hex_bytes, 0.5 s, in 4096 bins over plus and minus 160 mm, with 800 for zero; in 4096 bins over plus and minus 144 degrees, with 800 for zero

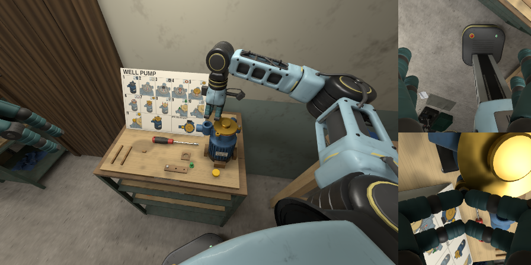R 61 384 419, 0 100 0, -31 0 -95, 0, tips 19 -9 109, 19 8 109, -19 7 108, -19 -6 108. L -305 187 123, 0 100 0, 91 0 41, 112, tips 19 66 131, 19 -66 131, -19 -66 131, -19 66 131. Base. Head -24 49. Camera 1392, 0 75 66, 100 0 0

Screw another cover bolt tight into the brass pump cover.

8717297FE7FE800B2BFEA8008187F58007CD7EB8007D17ED8008267EF800800800800800800000800800800800800800800800800800800800800800800800800
